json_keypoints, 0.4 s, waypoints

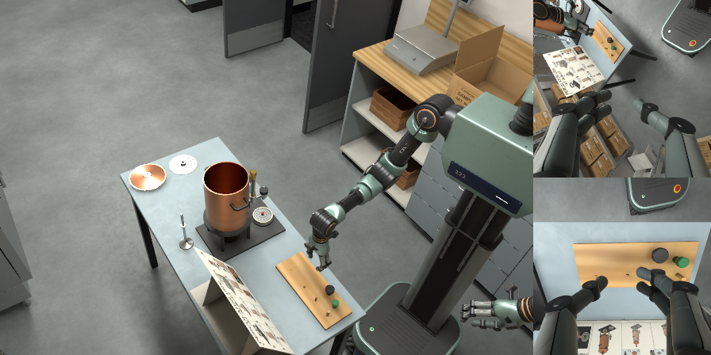R 436 -325 920, 0 0 -100, 13 99 0, 39, tips 0 -29 146, 12 27 146, -12 28 147. L 419 194 1208, 22 -53 -82, -43 70 -57, 28, tips 0 23 145, 12 -22 147, -12 -22 146. Base. Camera 1246 203 2363, -49 -48 -73, -73 68 3
{"right": {"points": [437.0, -325.0, 1039.6, 432.6, -354.5, 919.6, 440.2, -295.9, 919.5], "thumb": [0.0, -28.7, 145.6], "index": [11.5, 27.3, 146.4], "middle": [-11.5, 27.7, 147.0]}, "left": {"points": [393.2, 257.6, 1306.0, 408.9, 210.8, 1194.0, 429.5, 176.7, 1221.6], "thumb": [0.0, 23.4, 145.2], "index": [11.5, -22.4, 147.1], "middle": [-11.5, -22.0, 146.1]}, "base": [0.0, 0.0, 0.000]}

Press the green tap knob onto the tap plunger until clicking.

{"right": {"points": [462.7, -184.7, 990.9, 467.2, -213.2, 870.8, 457.6, -155.2, 871.0], "thumb": [0.0, -28.9, 145.7], "index": [11.5, 27.1, 147.0], "middle": [-11.5, 27.8, 147.1]}, "left": {"points": [393.5, 258.8, 1305.7, 409.0, 212.1, 1193.6, 429.7, 177.7, 1221.4], "thumb": [0.0, 23.7, 145.3], "index": [11.5, -22.3, 147.1], "middle": [-11.5, -22.1, 146.1]}, "base": [-0.2, -0.1, 0.000]}
